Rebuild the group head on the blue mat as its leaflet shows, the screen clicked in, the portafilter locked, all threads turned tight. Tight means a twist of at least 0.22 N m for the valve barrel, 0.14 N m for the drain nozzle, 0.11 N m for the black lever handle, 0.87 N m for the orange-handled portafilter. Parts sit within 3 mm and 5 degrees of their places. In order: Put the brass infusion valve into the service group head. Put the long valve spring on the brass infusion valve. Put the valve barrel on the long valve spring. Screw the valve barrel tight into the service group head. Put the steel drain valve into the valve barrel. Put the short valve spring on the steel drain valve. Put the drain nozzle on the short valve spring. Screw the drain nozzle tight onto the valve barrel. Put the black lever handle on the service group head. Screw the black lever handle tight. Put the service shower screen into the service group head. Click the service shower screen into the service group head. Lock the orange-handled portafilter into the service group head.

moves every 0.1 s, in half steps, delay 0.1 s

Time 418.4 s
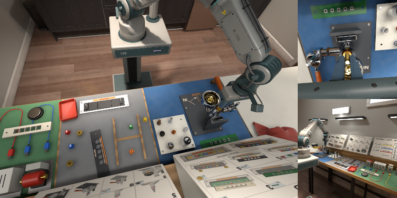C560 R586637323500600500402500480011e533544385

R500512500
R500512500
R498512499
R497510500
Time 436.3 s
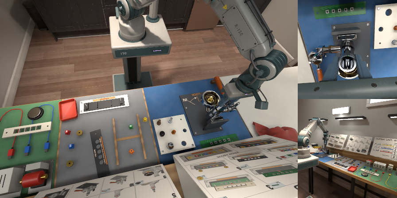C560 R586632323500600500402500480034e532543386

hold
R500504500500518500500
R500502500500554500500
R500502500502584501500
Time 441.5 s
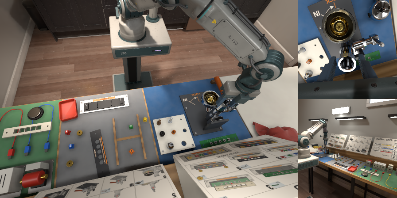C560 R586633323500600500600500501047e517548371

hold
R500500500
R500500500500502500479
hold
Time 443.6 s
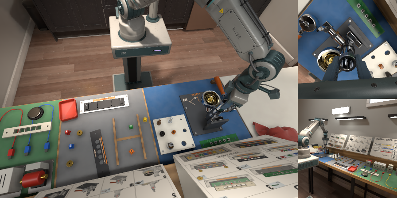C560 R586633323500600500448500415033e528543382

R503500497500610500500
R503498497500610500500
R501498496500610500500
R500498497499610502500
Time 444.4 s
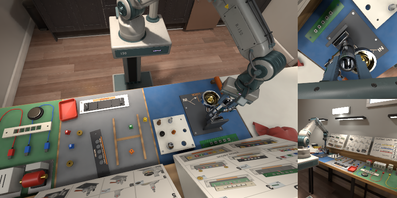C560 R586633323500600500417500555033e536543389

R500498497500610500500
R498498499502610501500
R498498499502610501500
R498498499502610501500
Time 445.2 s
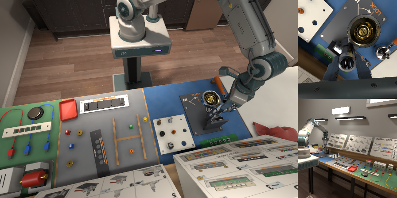C560 R587633323500600500559500581033e545546396

R497498500500508500500
hold
R497498500500500500514
hold
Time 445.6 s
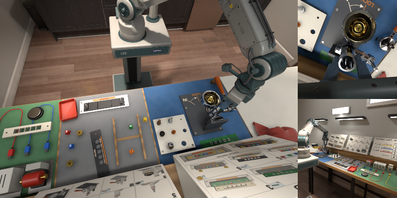C560 R586633323500600500571500570033e546547396

R500498500500498500500
R500500500500468500500
R500500500500426500500
R499500502500400500500
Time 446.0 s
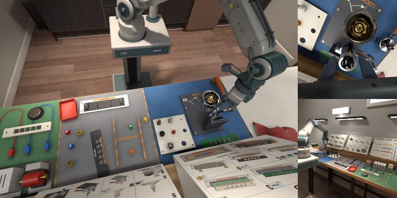C560 R586633323500600500565500576047e546546396

R500500500500394500500
R500500500500394500500
R500500500500394500500
R500500500500392500500
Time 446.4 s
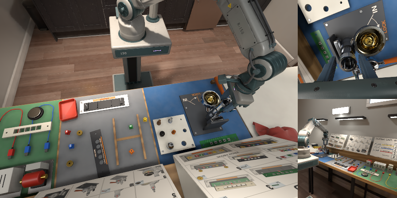C560 R586633323500600500496500600047e542545393

R500500500501392498500
R500498500501394498500
R500498500500394500500
R500498500500392500500
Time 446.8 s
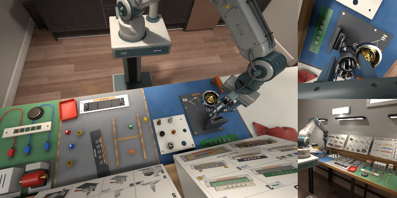C560 R586633323500600500426500568047e537544389

R500500500500392500500
R497500500500394500500
R499500502500394500500
R500500500500394500500
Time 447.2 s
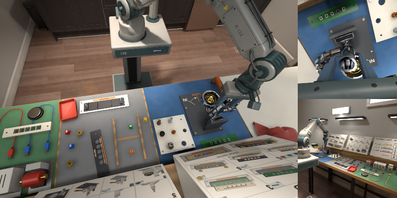C560 R586633323500600500400500496047e533543386

R500500500500394500500
R500500500500392500500
R500500500500392500500
R500500500502394501500
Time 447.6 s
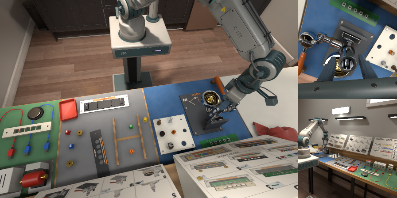C560 R586633323500600500432500426047e528543382

R500500500502394501500
R500500500501392498500
R499500502501392498500
R497500500500394500500
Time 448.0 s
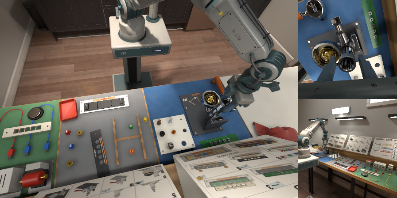C560 R587633323500600500504500400047e524544378

R500500500500394500500
R500500500500394500500
R500500500500392500500
R500500500500392500500
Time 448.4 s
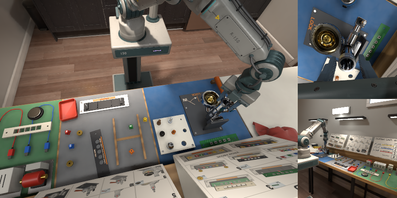C560 R586633323500600500573500432047e521546375

R500500500501394498500
R500500500501414498500
R499502502500442500500
R500502503500468500500
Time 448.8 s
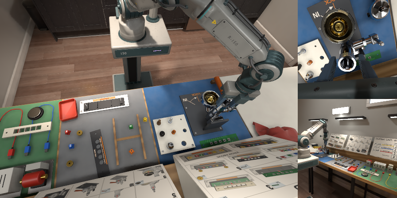C560 R586633323500600500600500498047e517548371

hold
R498500499500498500500
R500500500500500500479
R500500500
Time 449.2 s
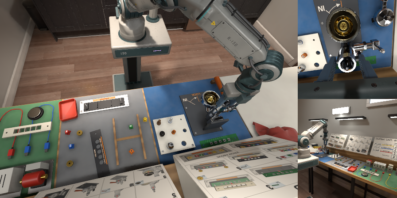C560 R586633323500600500599500513047e516549371

hold
hold
R500500500500502500500
R500500500500532500490
R500500500500576500500
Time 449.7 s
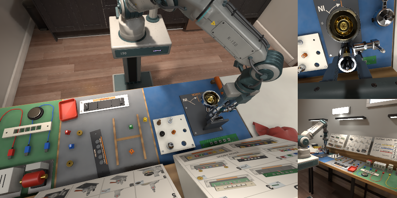C560 R586633323500600500599500510033e516549371

R500500500500604500500
R500500500500610500500
R500500500500610500500
R500500500499610502500
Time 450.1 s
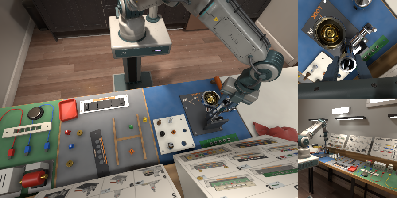C560 R586633323500600501581500441033e519547374

R500500500499610502500
R500500500500610500500
R500500500500610500500
R500500500499610502500
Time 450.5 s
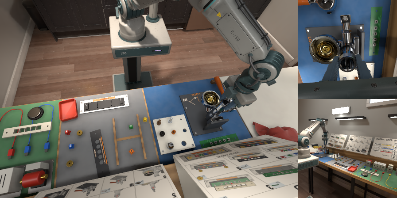C560 R586633323501600500513500401033e523544378

R500500500500610500500
R500500500500610500500
R500500500502612501500
R500498500502612501500
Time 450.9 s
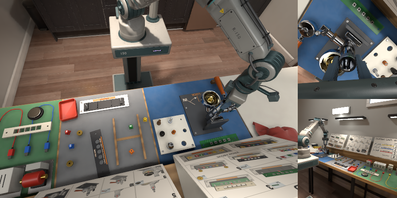C560 R586633323500600500438500422033e528543382

R500498500500610500500
R500498500500610500500
R500498500500610500500
R500498500500610500500
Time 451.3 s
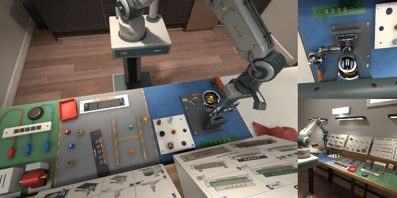C560 R586633323500600500400500491033e532543385

R500498500499610502500
R500498500500610503500
R500498500502610501500
R500498500500610500500
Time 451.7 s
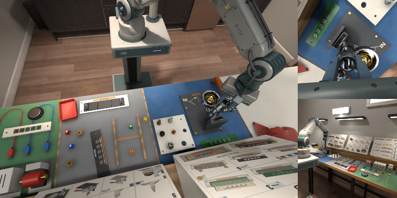C560 R586633323500600500425500566033e537543389

R500498500500610500500
R500498500502612501500
R500498500502612501500
R500498500502610501500
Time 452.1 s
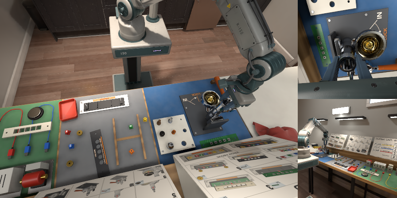C560 R586633323500600500496500600033e541544393

R500498500502610501500
R500498500502608501500
R500498500502578501500
R500498500500536500500
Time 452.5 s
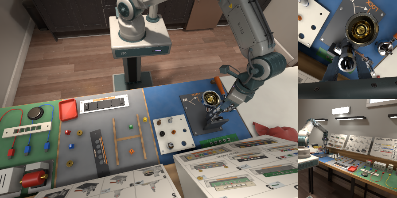C560 R586633323500600500567500574033e546546396

hold
hold
R500498500500498500513
hold
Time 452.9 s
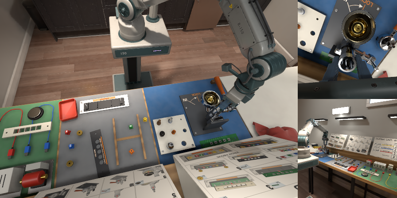C560 R586633323500600500573500568033e546547397

hold
R499500502
hold
R499500502500470500500
R500500500500426500500
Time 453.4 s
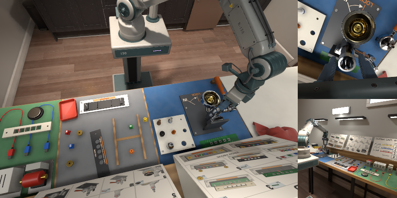C560 R586633323500600500571500570046e546547397

R498500499500400500500
R498500499500392500500
R498498499500392500500
R500498500500392500500
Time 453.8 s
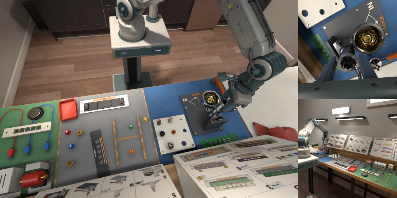C560 R586633323500600500507500600046e543545394

R500500500501392498500
R499500502501394498500
R499500502500394500500
R500500500500392500500
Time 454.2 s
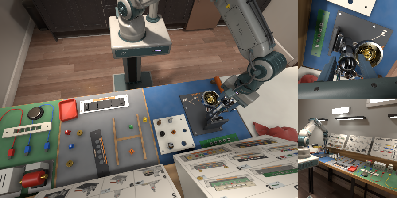C560 R586633323500600500435500576046e538544390

R500500500500392500500
R498500499500392500500
R500498500501392498500
R500500500501392498500
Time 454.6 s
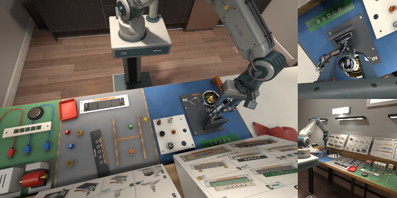C560 R586633323500600500400500507046e534543387

R500500500500394500500
R499500502500394500500
R500500500500392500500
R498500499500392500500
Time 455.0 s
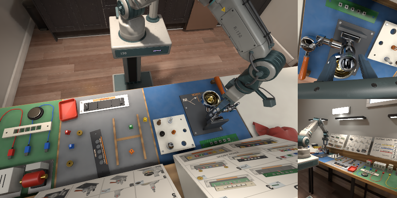C560 R586633323500600500425500434046e530543383

R500500500500392500500
R499500502500392500500
R500500500500394500500
R500500500500394500500
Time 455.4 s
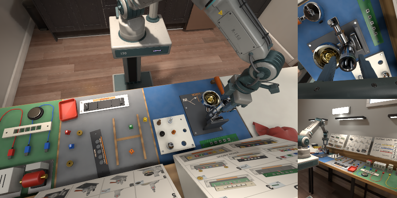C560 R586633323500600500494500400046e525544379

R500500500500392500500
R500500500500392500500
R500500500500392500500
R500500500500392500500
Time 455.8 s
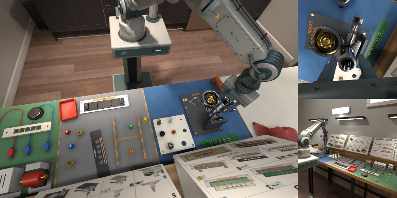C560 R586633323500600500566500425046e521545376

R500500500500394500500
R498500499502394501500
R500500500502412501500
R500502500501440498500
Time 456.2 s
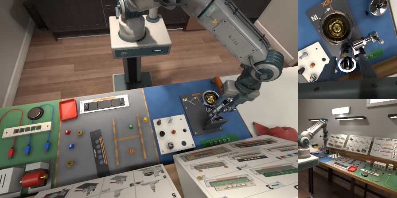C560 R586633323499600500600501492046e518548372

R499502502501468498500
hold
hold
R502500501500500500479
